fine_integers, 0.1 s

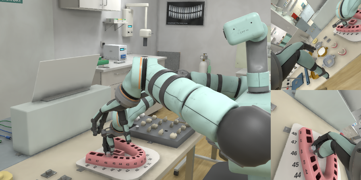R 548 108 56, -2 3 -100, 86 -51 -3, 0, tips 4 36 101, 20 51 105, 5 47 103. L 347 370 267, 0 0 -100, -100 0 0, 81, tips 13 10 103, 18 -89 104, 3 -90 105. Base. Camera -63 947 556, 50 -84 -23, -86 -52 2
54838,10828,5588,-26943,-15364,-1,5,421,3601,10101,1954,5069,10455,504,4663,10339,34679,37024,26705,-22207,22200,19,8060,1268,1032,10331,1782,-8904,10426,343,-8953,10525,0,0,0

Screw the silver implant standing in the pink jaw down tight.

54888,11174,5735,-27609,-14399,-27,0,1275,3418,10299,1954,4903,10452,507,4767,10444,34737,37157,26688,-22214,22217,-20,8060,1268,1032,10331,1784,-8904,10426,344,-8953,10525,5,13,7
